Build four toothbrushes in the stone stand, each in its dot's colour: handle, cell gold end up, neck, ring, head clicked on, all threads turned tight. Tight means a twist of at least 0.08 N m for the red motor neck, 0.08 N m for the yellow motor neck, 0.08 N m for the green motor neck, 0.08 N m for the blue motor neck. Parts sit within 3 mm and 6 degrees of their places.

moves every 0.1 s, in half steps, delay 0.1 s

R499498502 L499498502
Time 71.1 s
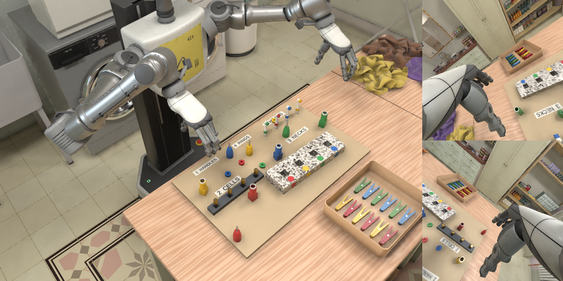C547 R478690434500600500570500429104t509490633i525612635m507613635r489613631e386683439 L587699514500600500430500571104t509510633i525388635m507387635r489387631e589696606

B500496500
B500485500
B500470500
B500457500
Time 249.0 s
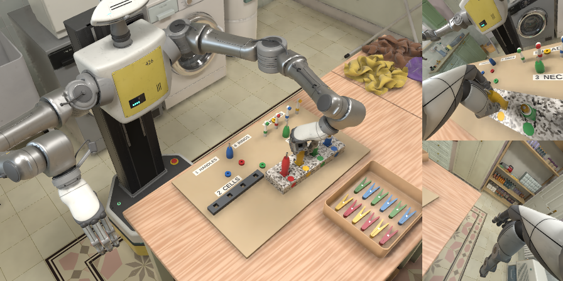C547 R416705374500600500557500418104t509490633i525612635m507613635r489613631e322682417 L557740459499600499598501482010t516467634i516432635m507451567r489453560e537687525

hold
Lt500501500
Li500500499
Lt500501500i500499500
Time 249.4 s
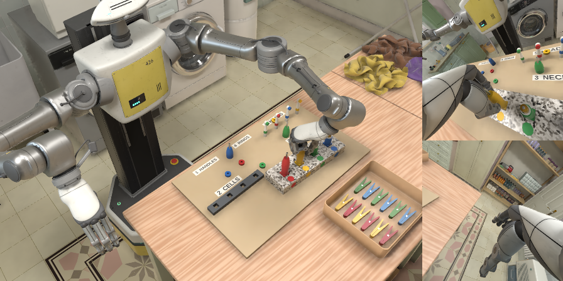C547 R416705375500600500557500418104t509490633i525612635m507613635r489613631e322682416 L558740460500600500598500482013t515470634i516429635m507451567r489453560e537687525

L498498506t500502500i500498500
hold
hold
Lm500501504r500501503
Lr500502503
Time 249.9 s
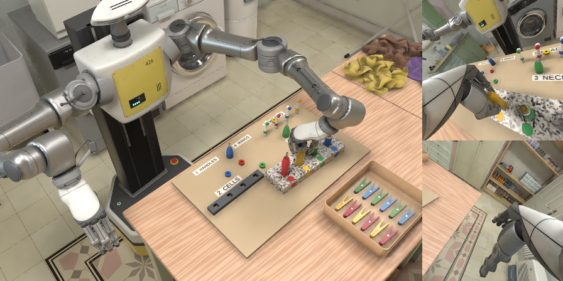C547 R416705375500600500557500418104t509490633i525612635m507613635r489613631e322682416 L558740460500600500598500482016t515472634i516427635m507451567r489453561e538687525

Lm500500502
Lm500500501
Lt500503500i500497500m500500502r500500502
L499498504500498500500m500502504r500501505
L499498504500494500500i500498500m500502505r500501506
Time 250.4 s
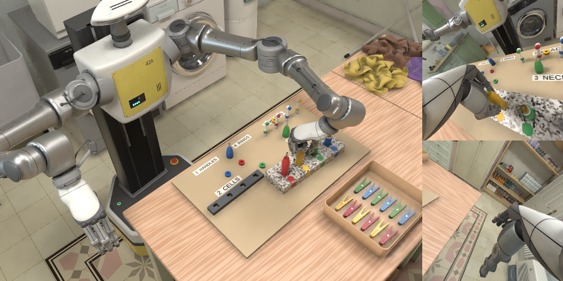C547 R416705374500600500557500418104t509490633i525612635m507613635r489613631e322682416 L558740460500600500598500482018t515473634i516425636m507453572r489455565e538687525

L497500503500492500500m500502504r500501505
L497500503500468500500m500500502
L499500504500430500500m500500502
L499498507500404500500m500500502r500500501e553484613
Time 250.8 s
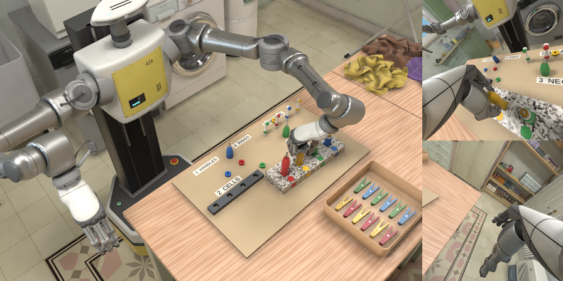C547 R416705374500600500557500418104t509490633i525612635m507613635r489613631e322682417 L557741459500600500600500499019t514474634i516424636m507455576r489456570e540687528

L499496507497398500500m500500502
L496496505497396500500m500499502e535470616
L496496502497396500500
L497496500497396500500e508446589
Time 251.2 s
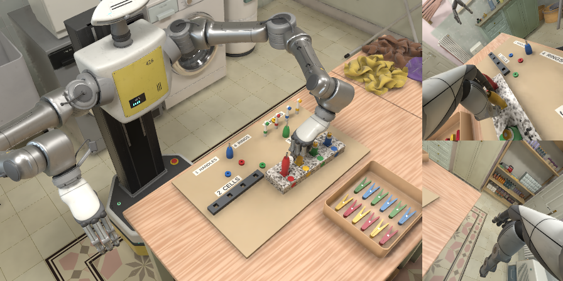C547 R416705375500600500557500418104t509490633i525612635m507613635r489613631e322682417 L557741460501600502575498566019t514474634i516424636m507454579r489456571e549682552

L497498500496400502500m499499501
L496498502494422501500e490438541
L496498502494460501500m500499501
hold
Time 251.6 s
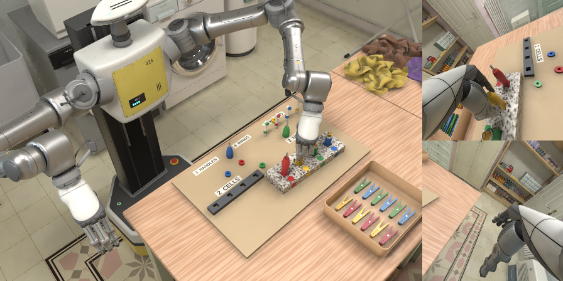C547 R416705375500600500557500418104t509490633i525612635m507613635r489613631e322682416 L557740459500600500523500597019t514474634i516424636m506454580r489456571e549670567

hold
hold
L499498504
Lt500498500i500502500
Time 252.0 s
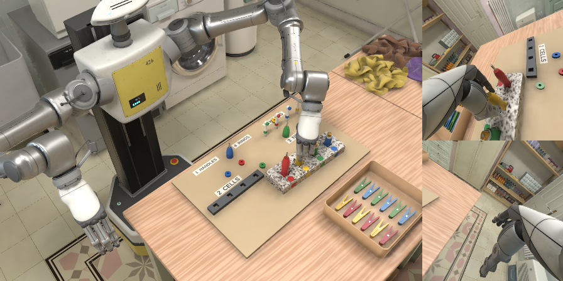C547 R416705374500600500557500418104t509490633i525612635m507613635r489613631e322682416 L557741459500600499521501598019t514474634i516424636m507453580r489456571e549668567

L500498503500502500500t501495500i500506500
L500498503500504500500
L500498503500504500500t501496500i500506500
L500498503500506500500t500501500i500506500
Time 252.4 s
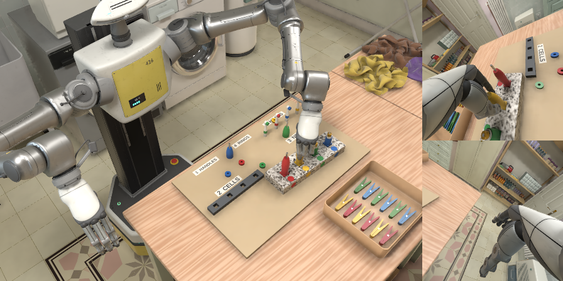C547 R416705375500600500557500418104t509490633i525612635m507613635r489613631e322682416 L557740459500600500523500597013t515471634i516429636m507453580r489456571e549669568

L500498503500508500500t500501500i500502500
L500500503500518500500t501492498i501508497m500500499r500500499
L500500503501546498500t502482495i503514495m500500496r500500497
L500500503501576498500t502477493i503519493
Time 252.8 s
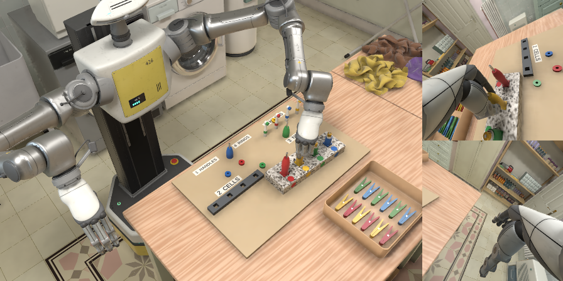C547 R416705375500600500557500418104t509490633i525612635m507613635r489613631e322682416 L557740459500600500533500594011t515470634i516432635m507453580r489456571e549671567

L499498504500592500500t502480494m500500496r500500497e499556422
L499498504500596503500t501481494i503521493m500500497r500500497
L499498504500596500500t501481495m500500497r500500497
L499498504500596500500t501482495m500500497r500499497e464530380
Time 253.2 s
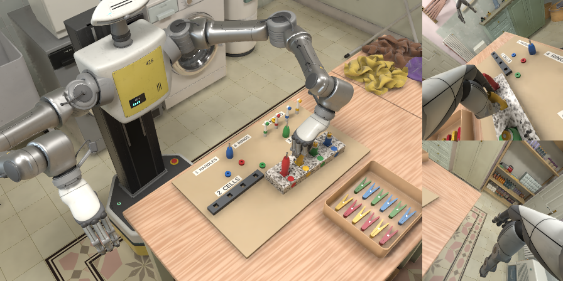C547 R416705374500600500557500418104t509490633i525612635m507613635r489613631e322682416 L557741460500600499583501556010t516468633i516431635m507452575r489456566e550682554

L499498504501596498500t501482495i504521493m500500497r500499497
L500498503501590498500t501482494m500500497r500499497
L499498504503568500500t501482494m500500497r500499497
L498498506503542497500t501482494m500500497
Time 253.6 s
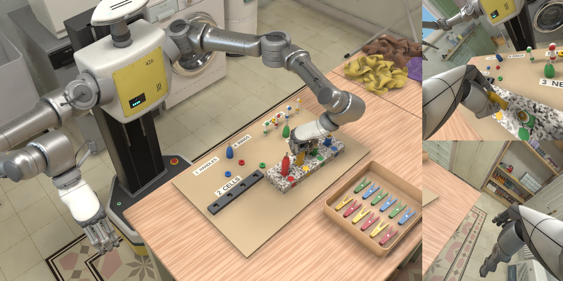C547 R416705374500600500557500418104t509490633i525612635m507613635r489613631e322682417 L557741459499600499600501495010t516468634i517431636m507452572r489455563e542687532

L499498507503520497500t501481494m500500497r500499498
Lt501481494m500500497r500499499
Lt501481494m500500497
Lt501481494
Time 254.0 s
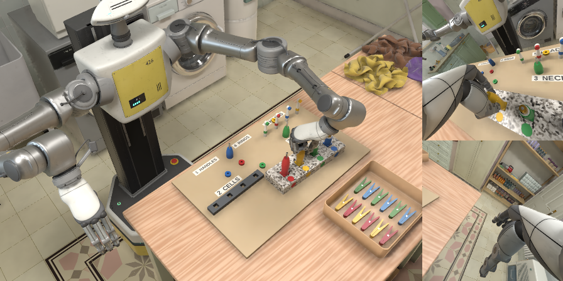C547 R416705375500600500557500418104t509490633i525612635m507613635r489613631e322682417 L558741460499600500598501482010t516468634i517432636m507452570r489454560e537688525

Lt501486496i502516495
L497496503t500495499i500505499m501500500
Lt500501500i500499500m500500501
hold
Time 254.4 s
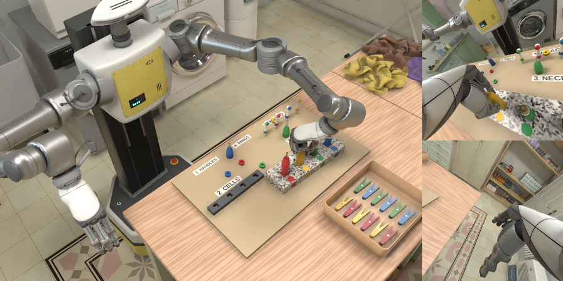C547 R416705375500600500557500418104t509490633i525612635m507613635r489613631e322682417 L558741460500600501598500482011t515469634i517431636m507452570r489454560e537688524

hold
Lt500501500i500500499
Li500499500
Li500499500
